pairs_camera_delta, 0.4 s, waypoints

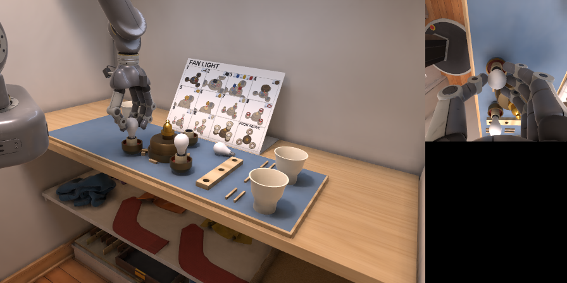R -251 -60 961, -6 92 38, 56 -28 78, 36, tips 0 -29 175, 30 22 177, 0 31 178, -30 22 177. Base. Camera 440, 6 -92 -38

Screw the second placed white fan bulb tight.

position x=-1 y=-1 z=+2 rotation rx=-3.7 ry=+49.6 rz=+20.0 grip=-15 thumb thumb_x=+0 thumb_y=+8 thumb_z=-2 index index_x=+0 index_y=+0 index_z=+0 middle middle_x=+0 middle_y=-9 middle_z=-2 ring ring_x=+0 ring_y=+0 ring_z=+0 | base forward=+0 left=+0 turn_left=+0.0
